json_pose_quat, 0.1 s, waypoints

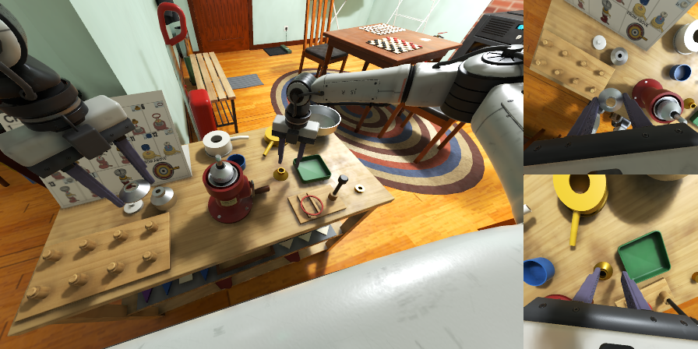R 528 -227 57, 0 0 -100, -56 -83 0, 50. L 407 184 221, -1 1 -100, 66 -75 -1, 57. Base. Head -15 52. Camera 143 -20 520, 60 -16 -78, -26 -96 0
{"right": {"position": [0.528, -0.227, 0.057], "rotation": [0.000, 0.956, -0.294, 0.002], "gripper": 0.050}, "left": {"position": [0.407, 0.184, 0.221], "rotation": [0.005, -0.937, -0.351, 0.001], "gripper": 0.057}, "base": [0.000, 0.000, 0.000], "head": [-0.267, 0.901]}

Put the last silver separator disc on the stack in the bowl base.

{"right": {"position": [0.527, -0.227, 0.058], "rotation": [0.000, 0.956, -0.294, 0.003]}, "left": {"position": [0.428, 0.109, 0.237], "rotation": [-0.001, -0.935, -0.354, 0.000], "gripper": 0.054}, "head": [-0.273, 0.901]}
